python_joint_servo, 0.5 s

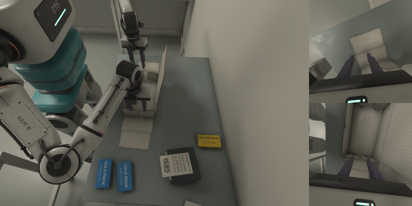R joints 52 42 -63 117 67 -96 -21, 389 -150 85, 2 9 -100, 100 -5 1, 52. L joints 64 50 -87 123 -116 79 -32, 364 165 48, 8 -8 -99, 96 -27 10, 52. Torso joints 406. Base. Camera 474 -518 703, -1 54 -84, 100 3 0
right.servo_j([0.916, 0.736, -1.103, 2.036, 1.166, -1.678, -0.375])
right.gripper.move(0.052)
left.servo_j([1.123, 0.872, -1.518, 2.144, -2.020, 1.386, -0.558])
left.gripper.move(0.052)
torso.move(0.406)
base.move(0.000, 0.000, 0.000)

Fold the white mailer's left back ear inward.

right.servo_j([0.900, 0.732, -1.117, 2.007, 1.158, -1.662, -0.392])
right.gripper.move(0.053)
left.servo_j([1.102, 0.612, -1.513, 2.093, -2.078, 1.480, -0.181])
torso.move(0.405)
